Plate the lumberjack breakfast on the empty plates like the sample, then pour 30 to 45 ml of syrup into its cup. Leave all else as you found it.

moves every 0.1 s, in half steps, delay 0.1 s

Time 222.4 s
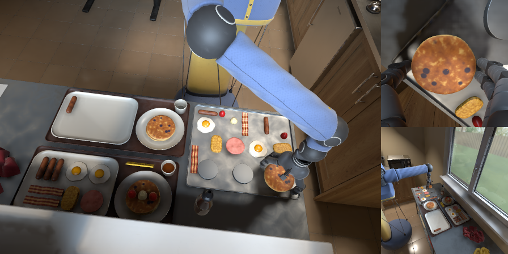C559 R604729327500600501438499578125t500426676i515572678m485574678e518594371

Rt500502501i500496501m500498501
Rt500499500i500498500m500499500
Rt500503501i500496501m500497501
Rt500501500i500501500m500499500
Rt500503500i500498500
Rt500506500i500496500m500498500
Rt500509501i500493501m500495501
R502496502t500509501i500493501m500494501
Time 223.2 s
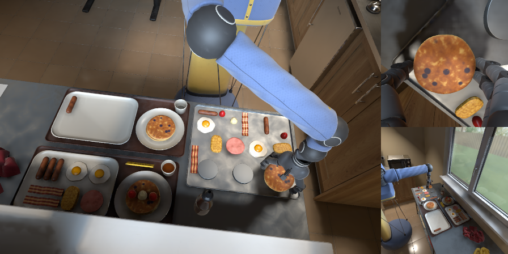C559 R604729327500600501438499578118t500429677i515568678m485571679e518594371

R502494502i500493500m500494500
R502488502t500506500
R502484502t500505500i500495500m500496500
R502480502t500506500i500495500m500495500
R502482502t500506500i500494500m500494500
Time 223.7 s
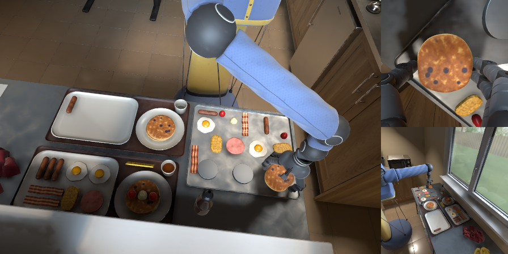C559 R604727327500600501438499578104t500437678i515561679m485565679e517593371

R502484502t500506500i500494500m500494500
R500490502t500507500i500494500m500494500
Ri500494500m500494500
Rt500506499i500494499m500494499
Rt500506499i500493499m500494499
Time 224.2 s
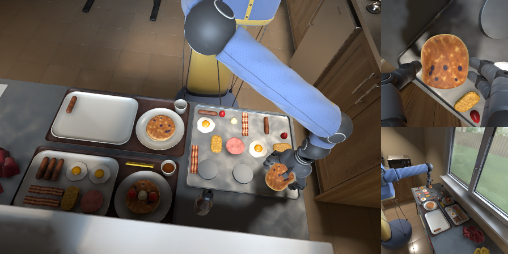C559 R604724327500600501438499578091t500443678i515556678m485558679e517591371

Rt500507499i500493499m500494499
R502500502t500509499i500491500m500493500
R502502502t500509499i500491500m500492500
Rt500509500i500491500m500492500
R502502502t500509500i500491500m500492500
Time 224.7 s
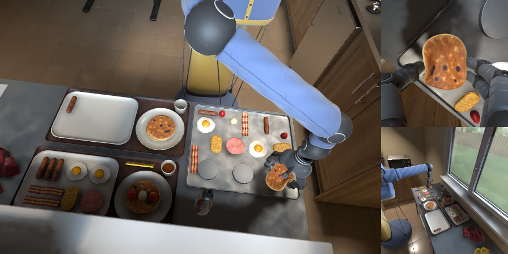C559 R604724327500600501438499578076t500451676i515548678m485551678e517591371

Rt500509499i500491499m500492499
Rt500508499i500491499m500492499
R502494502t500508499i500491499m500492499
R502482502t500508500i500492500m500493500
R502468500i500492500m500494500
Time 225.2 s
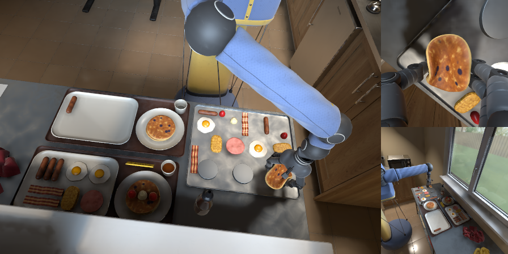C559 R604725328500600501438499578056t500461676i515538677m485540677e517591371

R502448500t500507499i500493499m500494499
R502438500t500507498i500493499m500493499
R502454502t500506499i500494499
Rt500503500i500496500m500497500
Rm500499501
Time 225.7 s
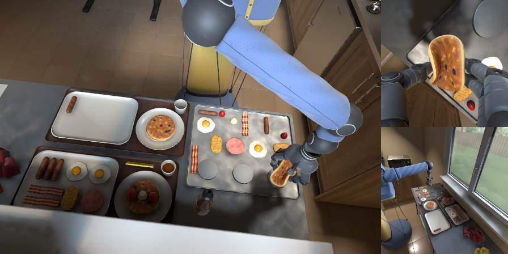C559 R604714327500600501438499578041t500468675i515530677m485532677e515584371

Rt500501501
Rt500501500i500499500
Rt500501500
R501494504t500501500m500499500e510496500
R488474508t500501500i500499500
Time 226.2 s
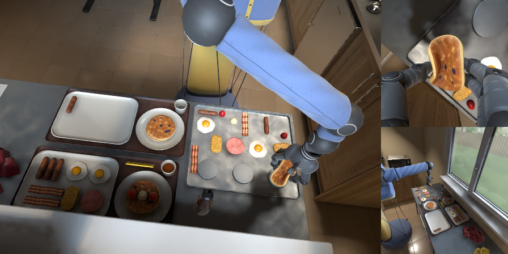C559 R604714327500600501438499578042t500467676i515530678m485533678e515584371

R470450514t500501500m500500501
R440448527t500501500m500501500
R415454538
R399470545m500499499
R397482548
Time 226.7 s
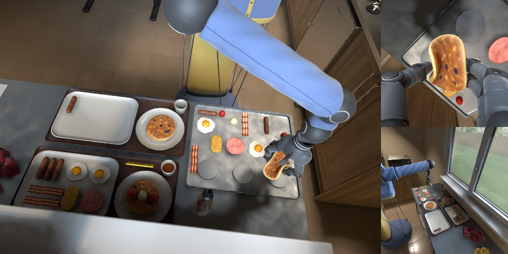C559 R592704332500600500438500578045t500466677i515531678m485534678e501575371

R395490548m500499500e400482514
R397494546e399486518
R397498548e401494520
R395496548
R397498548
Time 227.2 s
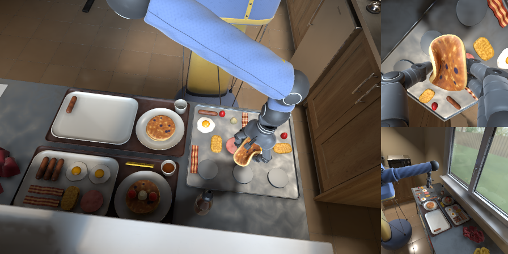C559 R565702344500600500438500578045t500466677i515531678m485534678e472571375

R397498546
R397498546e406494536
R397498548
R399496549
R397496548
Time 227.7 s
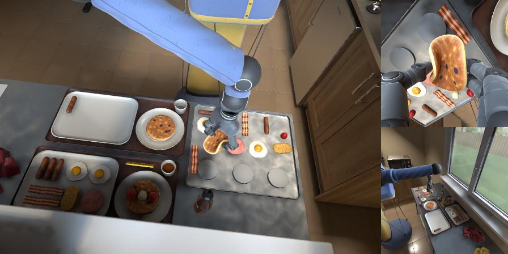C559 R537702356500600500438500578045t500466677i515531678m485534678e445569385

R397496546e407496555
R397498548e408498559
R397498546e410500563
R399500547e411504568
R399504547e409508574
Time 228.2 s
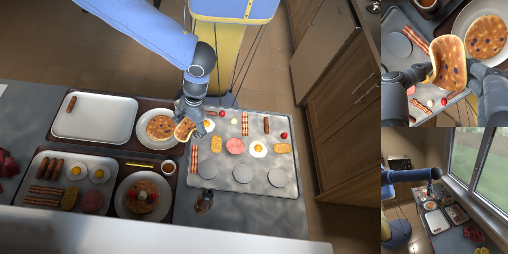C559 R509702368500600500438500578045t500466677i515531678m485534678e419568400

R401508545e415512575
R415516538
R438526531
R467534517e472540524
R490538506e486554507
